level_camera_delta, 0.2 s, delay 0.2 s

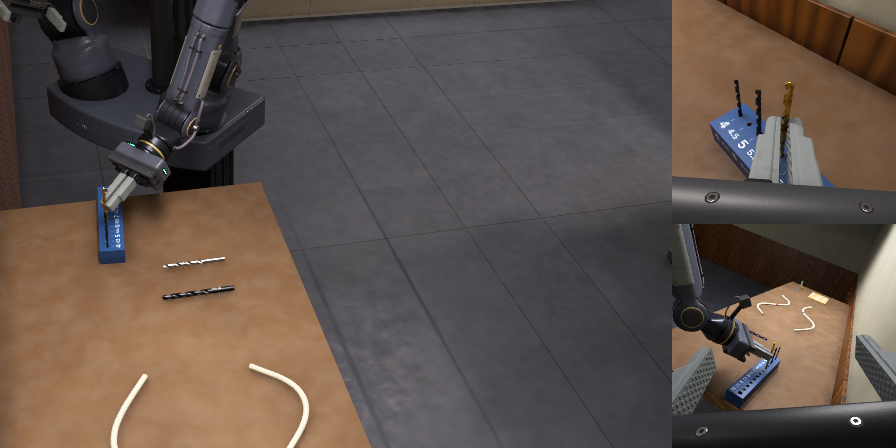R -554 848 1798, 58 7 -81, -73 -40 -56, 110. L -362 1076 1499, -50 43 -76, -84 0 55, 5. Camera 1158, 4 59 81, 100 -7 0

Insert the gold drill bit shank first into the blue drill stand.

R500500500 L500514500501500500495
